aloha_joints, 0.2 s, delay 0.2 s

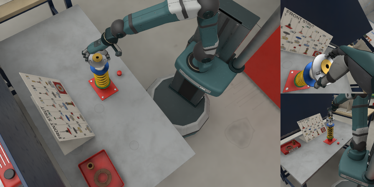R joints 46 10 107 26 0, 448 -377 331, 0 0 -100, 70 -72 0, 91, tips 15 -7 124, 22 100 125, 4 100 125. Torso joints 576. Base. Camera 825 138 1372, -33 -21 -92, -64 77 6
[0.799, 0.170, 1.874, 0.454, 0.004, 0.95, 0.015, -0.007, 0.124, 0.022, 0.100, 0.125, 0.004, 0.100, 0.125, 0.576, 0.000, 0.000, 0.000]

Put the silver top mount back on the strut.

[0.799, 0.172, 1.894, 0.429, 0.003, 0.80, 0.016, 0.020, 0.126, 0.020, 0.082, 0.127, 0.004, 0.091, 0.125, 0.576, 0.000, 0.000, 0.000]
